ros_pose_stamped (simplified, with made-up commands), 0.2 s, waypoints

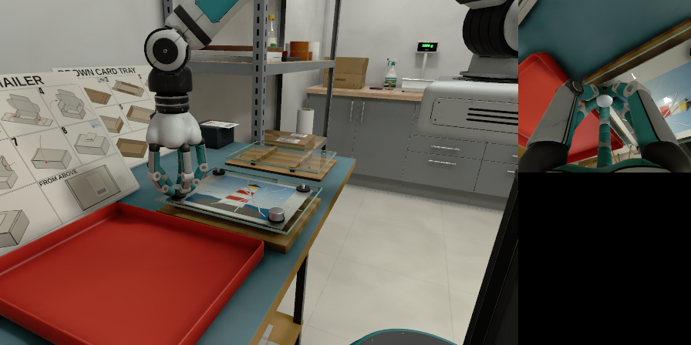R 555 385 62, -1 0 -100, -98 -20 1, 21, tips 0 -18 145, 17 -5 145, 10 15 146, -11 15 145, -17 -6 145. Base. Camera 116 820 315, 48 -81 -34, -86 -51 3
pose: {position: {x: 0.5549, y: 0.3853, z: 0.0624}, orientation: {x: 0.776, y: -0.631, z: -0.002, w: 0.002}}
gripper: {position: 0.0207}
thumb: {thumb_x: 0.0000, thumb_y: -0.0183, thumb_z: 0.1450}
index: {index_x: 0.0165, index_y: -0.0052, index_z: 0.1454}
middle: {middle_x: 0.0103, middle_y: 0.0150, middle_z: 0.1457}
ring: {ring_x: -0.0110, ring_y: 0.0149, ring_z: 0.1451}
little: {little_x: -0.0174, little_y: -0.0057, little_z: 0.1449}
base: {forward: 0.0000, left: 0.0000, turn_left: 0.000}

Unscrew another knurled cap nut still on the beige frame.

pose: {position: {x: 0.5550, y: 0.3855, z: 0.0640}, orientation: {x: 0.821, y: -0.572, z: 0.001, w: 0.000}}
gripper: {position: 0.0072}
thumb: {thumb_x: 0.0000, thumb_y: -0.0184, thumb_z: 0.1445}
index: {index_x: 0.0156, index_y: -0.0047, index_z: 0.1449}
middle: {middle_x: 0.0103, middle_y: 0.0135, middle_z: 0.1452}
ring: {ring_x: -0.0106, ring_y: 0.0139, ring_z: 0.1441}
little: {little_x: -0.0170, little_y: -0.0052, little_z: 0.1445}
base: {forward: 0.0001, left: 0.0000, turn_left: 0.000}
